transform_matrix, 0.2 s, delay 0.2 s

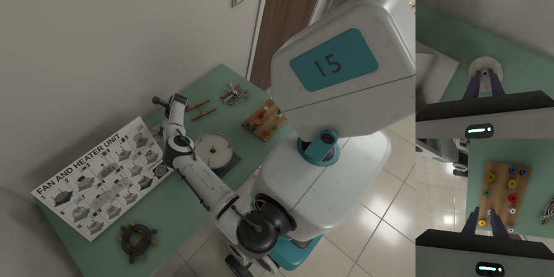R 292 -358 894, 0 0 -100, 100 0 0, 33. L 666 98 840, 35 24 -91, 56 -83 0, 26. Camera 59 388 1809, 37 -37 -85, -71 -71 0
right matrix: 0.002 1.000 -0.001 0.292 1.000 -0.002 0.001 -0.358 0.001 -0.001 -1.000 0.894; gripper: 0.033
left matrix: 0.751 0.561 0.348 0.666 0.509 -0.828 0.236 0.098 0.420 0.000 -0.907 0.840; gripper: 0.026

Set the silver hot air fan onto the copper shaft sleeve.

right matrix: 0.002 1.000 -0.002 0.292 1.000 -0.002 0.001 -0.358 0.001 -0.002 -1.000 0.894
left matrix: 0.756 0.554 0.350 0.666 0.502 -0.833 0.233 0.098 0.420 0.000 -0.907 0.840; gripper: 0.000
